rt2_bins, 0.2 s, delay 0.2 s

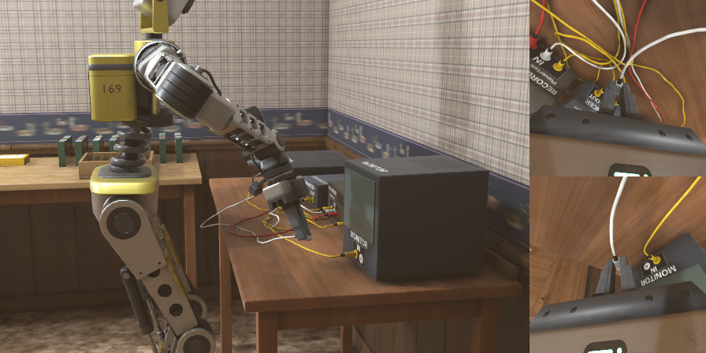R 335 -406 88, 32 -31 -90, 63 77 -4, 10. L 378 100 90, 36 5 -93, -60 78 -18, 10. Base. Camera 9 -1716 489, 18 96 -20, 98 -18 -1

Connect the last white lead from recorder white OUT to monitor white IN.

0 136 123 121 126 129 150 255 135 92 126 124 125 106 255 128 128 128
